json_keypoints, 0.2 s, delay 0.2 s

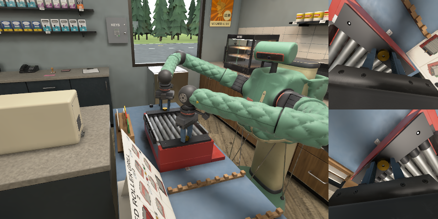R 737 -126 156, 0 0 -100, -86 52 0, 38. L 738 234 157, 0 0 -100, 85 52 0, 39. Base. Camera 1038 898 613, -26 -88 -40, -96 28 0
{"right": {"points": [736.8, -125.7, 276.2, 762.1, -140.7, 156.2, 712.3, -110.6, 156.1]}, "left": {"points": [737.8, 234.7, 277.1, 763.0, 249.7, 157.1, 712.9, 219.1, 157.1]}, "base": [0.0, 0.0, 0.000]}

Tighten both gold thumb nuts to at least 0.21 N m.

{"right": {"points": [737.5, -125.1, 276.2, 766.3, -119.4, 156.2, 709.1, -130.5, 156.2]}, "left": {"points": [737.6, 233.9, 277.8, 746.1, 262.0, 157.8, 729.5, 205.7, 157.8]}, "base": [0.1, 0.0, 0.000]}
